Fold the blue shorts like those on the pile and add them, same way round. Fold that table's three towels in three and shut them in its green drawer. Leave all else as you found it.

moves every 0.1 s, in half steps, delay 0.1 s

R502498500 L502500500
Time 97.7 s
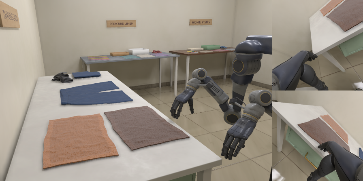C517 R562616516500600500414500449096t515488623i521606624m504606625r487607622l472604602e633621524 L596623437500600500586500551096t515512623i521394624m504394625r487393622l472396602e678620435

E490492
E464473
E432449
E405429
E396422
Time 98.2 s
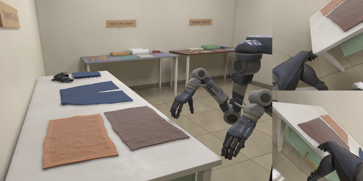C517 R562616516500600500414500449096t515488623i521606624m504606625r487607622l472604602e633621524 L596623437500600500586500551096t515512623i521394624m504394625r487393622l472396602e678620435

E407431
E437453
hold
hold
hold
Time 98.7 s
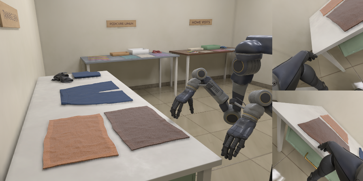C517 R562616516500600500414500449096t515488623i521606624m504606625r487607622l472604602e633621524 L596623437500600500586500551096t515512623i521394624m504394625r487393622l472396602e678620435

hold
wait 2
L503498498
R503494498e501496497 L502492499
R503482498e501484497 L502482499e500484500
R502468499e502470499 L502470499e502470499
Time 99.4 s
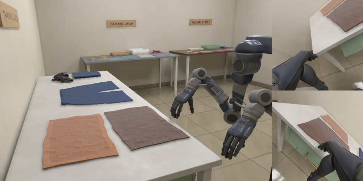C517 R563614516500600500414500449096t515488623i521606624m504606625r487607622l472604602e633620524 L596621437500600500586500551096t515512623i521394624m504394625r487393622l472396602e678619435

R502458499e499460503 L503458501e500460500
R503448501e494456510 L503448501e496456505
R503446501e494456513 L502446499e494456506
R502452499e497458506 L502454499e498458504
R502458499e500460500 L502460499e500460500
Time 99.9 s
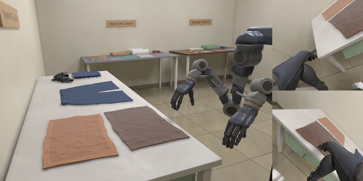C517 R562601516500600500414500449096t515488623i521606624m504606625r487607622l472604602e632608526 L596608437500600500586500551096t515512623i521394624m504394625r487393622l472396602e677607436

R502460499e501460497 L503460498e502460499
R503460498e502460496 L504460500e502460499
R503460498e502460496 L503460501e502460499
R503458501e502460499 L502458499e500460500
R503458501e500460500 L502460499e500460500
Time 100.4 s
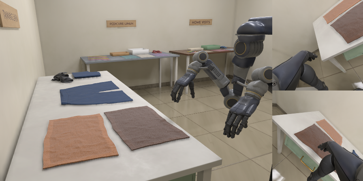C517 R562590516500600500414500449096t515488623i521606624m504606625r487607622l472604602e632597525 L596597437500600500586500551096t515512623i521394624m504394625r487393622l472396602e677596436

R502460499e502460499 L502460499e502460499
R502460499e502460496 L503460501e501460497
R502466499e506462490 L503466501e506460494
R503478498e508470486 L503478498e508470493
R504490500
